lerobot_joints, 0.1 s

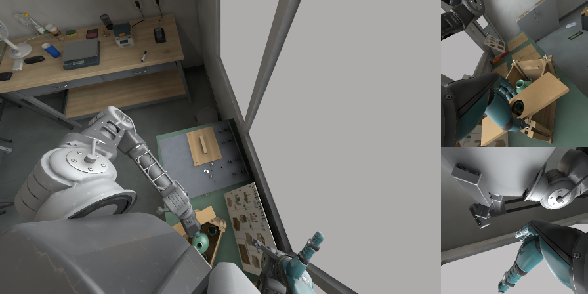R joints -37 16 -17 137 4 75 -5, 255 -161 706, 67 20 72, -68 -23 70, 96, tips 15 -12 123, 21 106 124, 4 106 125, -13 107 122. L joints 23 56 -103 133 25 -41 -21, 48 74 243, 1 1 -100, 32 95 1, 51, tips 15 -12 124, 24 -79 125, 6 -78 125, -10 -43 55. Torso joints 675. Base. Head 45 69. Camera 200 39 1013, 26 26 -93, 71 -71 0
{"right_j1.pos": -36.7, "right_j2.pos": 15.6, "right_j3.pos": -16.7, "right_j4.pos": 137.0, "right_j5.pos": 3.6, "right_j6.pos": 75.4, "right_j7.pos": -5.1, "right_grip.pos": 100, "right_thumb_x.pos": 14.9, "right_thumb_y.pos": -12.1, "right_thumb_z.pos": 123.0, "right_index_x.pos": 21.1, "right_index_y.pos": 105.7, "right_index_z.pos": 124.2, "right_middle_x.pos": 3.9, "right_middle_y.pos": 106.4, "right_middle_z.pos": 125.3, "right_ring_x.pos": -12.5, "right_ring_y.pos": 106.8, "right_ring_z.pos": 121.6, "left_j1.pos": 23.0, "left_j2.pos": 55.7, "left_j3.pos": -103.3, "left_j4.pos": 133.4, "left_j5.pos": 24.6, "left_j6.pos": -40.8, "left_j7.pos": -20.8, "left_grip.pos": 53, "left_thumb_x.pos": 15.0, "left_thumb_y.pos": -12.5, "left_thumb_z.pos": 124.5, "left_index_x.pos": 24.1, "left_index_y.pos": -78.7, "left_index_z.pos": 125.1, "left_middle_x.pos": 6.2, "left_middle_y.pos": -78.4, "left_middle_z.pos": 125.4, "left_ring_x.pos": -9.8, "left_ring_y.pos": -43.3, "left_ring_z.pos": 55.5, "t1.pos": 675.3, "forward.pos": 0.0, "left.pos": 0.0, "turn_left.pos": 0.0, "pan.pos": 44.9, "tilt.pos": 68.8}

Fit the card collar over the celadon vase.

{"right_j1.pos": -36.8, "right_j2.pos": 15.6, "right_j3.pos": -16.7, "right_j4.pos": 137.0, "right_j5.pos": 3.6, "right_j6.pos": 75.4, "right_j7.pos": -5.1, "right_grip.pos": 100, "right_thumb_x.pos": 14.9, "right_thumb_y.pos": -12.0, "right_thumb_z.pos": 123.1, "right_index_x.pos": 21.1, "right_index_y.pos": 105.6, "right_index_z.pos": 124.2, "right_middle_x.pos": 3.9, "right_middle_y.pos": 106.3, "right_middle_z.pos": 125.3, "right_ring_x.pos": -12.6, "right_ring_y.pos": 106.7, "right_ring_z.pos": 121.6, "left_j1.pos": 4.9, "left_j2.pos": 51.0, "left_j3.pos": -94.5, "left_j4.pos": 132.2, "left_j5.pos": -0.2, "left_j6.pos": -44.7, "left_j7.pos": 2.1, "left_grip.pos": 37, "left_thumb_x.pos": 15.8, "left_thumb_y.pos": -29.0, "left_thumb_z.pos": 122.5, "left_index_x.pos": 23.7, "left_index_y.pos": -72.5, "left_index_z.pos": 124.3, "left_middle_x.pos": 5.5, "left_middle_y.pos": -70.3, "left_middle_z.pos": 123.4, "left_ring_x.pos": -9.8, "left_ring_y.pos": -42.9, "left_ring_z.pos": 55.9, "t1.pos": 675.3, "forward.pos": 0.0, "left.pos": 0.0, "turn_left.pos": 0.0, "pan.pos": 44.8, "tilt.pos": 68.7}
